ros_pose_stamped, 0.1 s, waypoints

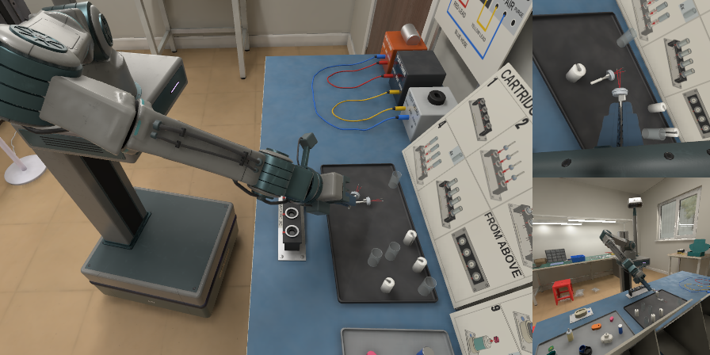R 670 -137 85, 65 37 -66, 75 -21 63, 3. Base. Camera 617 -579 652, -18 63 -76, 97 22 -4
pose: {position: {x: 0.6702, y: -0.1373, z: 0.0848}, orientation: {x: 0.667, y: 0.620, z: 0.401, w: 0.096}}
gripper: {position: 0.0030}
base: {forward: 0.0000, left: 0.0000, turn_left: 0.000}

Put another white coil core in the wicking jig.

pose: {position: {x: 0.6589, y: -0.1414, z: 0.0903}, orientation: {x: 0.546, y: 0.723, z: 0.401, w: 0.139}}
gripper: {position: 0.0002}
